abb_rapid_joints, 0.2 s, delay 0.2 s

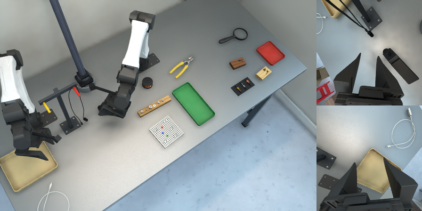R joints -18 -39 136 66 84 115, 260 -304 117, 31 1 -95, 71 -67 22, 75. L joints 48 0 117 40 70 92, 219 -29 114, -1 -51 -86, -64 67 -38, 45. Camera 807 -270 1407, -32 32 -89, 58 81 8
T_ROB_R: MoveAbsJ [-18.1,-39.3,136.2,66.0,83.6,115.0], vmax, fine, tool0;
T_ROB_R: g_MoveTo 75.0;
T_ROB_L: MoveAbsJ [48.3,-0.5,116.8,40.4,69.7,92.1], vmax, fine, tool0;
T_ROB_L: g_MoveTo 44.7;

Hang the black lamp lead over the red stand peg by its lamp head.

T_ROB_L: MoveAbsJ [44.9,-3.9,115.9,45.4,68.7,89.2], vmax, fine, tool0;
T_ROB_L: g_MoveTo 44.6;
